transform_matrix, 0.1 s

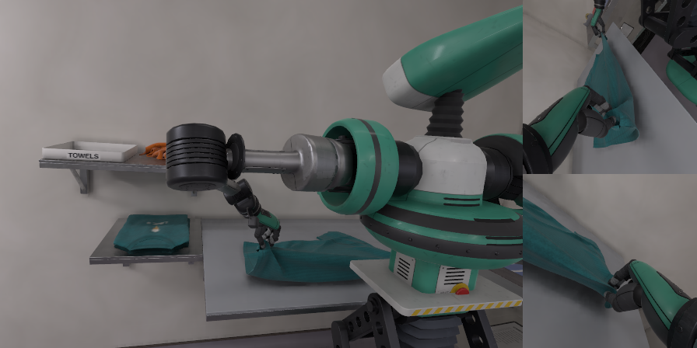R 294 -290 896, 43 1 -90, 90 -1 43, 0, tips 14 43 122, 17 58 126, 4 58 126, -13 50 121, -27 51 109. L 305 287 971, 32 0 -95, -12 99 -4, 0, tips 16 -45 122, 18 -59 125, 4 -58 125, -13 -52 121, -28 -54 109. Base. Camera -495 517 1354, 95 -24 -19, -23 -97 9
right matrix: 0.003 0.902 0.432 0.294 1.000 -0.006 0.006 -0.290 0.008 0.432 -0.902 0.896; gripper: 0.000; thumb: 0.014 0.043 0.122; index: 0.017 0.058 0.126; middle: 0.004 0.058 0.126; ring: -0.013 0.050 0.121; little: -0.027 0.051 0.109
left matrix: -0.942 -0.118 0.315 0.305 -0.124 0.992 0.001 0.287 -0.313 -0.039 -0.949 0.971; gripper: 0.000; thumb: 0.016 -0.045 0.122; index: 0.018 -0.059 0.125; middle: 0.004 -0.058 0.125; ring: -0.013 -0.052 0.121; little: -0.028 -0.054 0.109
base: 0.000 0.000 0.000

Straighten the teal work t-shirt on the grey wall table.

right matrix: 0.004 0.904 0.427 0.291 1.000 -0.007 0.006 -0.290 0.008 0.427 -0.904 0.892; thumb: 0.019 0.070 0.108; index: 0.020 0.036 0.117; middle: 0.005 0.047 0.120; ring: -0.013 0.050 0.122
left matrix: -0.944 -0.118 0.309 0.303 -0.124 0.992 0.001 0.287 -0.307 -0.037 -0.951 0.968; thumb: 0.019 -0.069 0.109; index: 0.020 -0.041 0.118; middle: 0.004 -0.049 0.121; ring: -0.013 -0.053 0.121
base: 0.000 0.000 -0.001
